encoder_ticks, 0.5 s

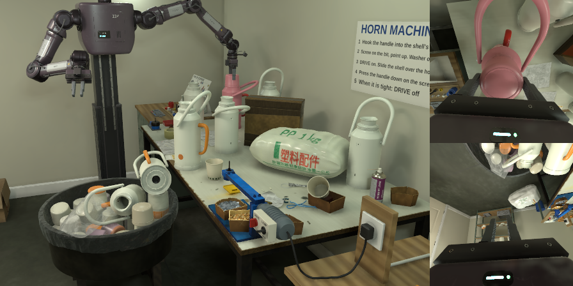R joints 2 33 -34 124 55 -76 5, 502 -246 383, 67 -23 -71, 31 95 -2, 24. L joints 5 110 -91 64 -7 46 -21, 72 789 342, 0 0 -100, 96 -27 0, 90. Torso joints 920. Base. Camera 2393 -492 712, -85 43 -30, 44 90 0
2066,2423,1664,3457,2675,1178,2102,24,2108,3303,1016,2776,1971,2568,1808,90,920,0,0,2048

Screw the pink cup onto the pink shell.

2067,2423,1663,3456,2675,1177,2102,24,1937,3297,1050,2770,2172,2567,1365,87,919,0,0,2048
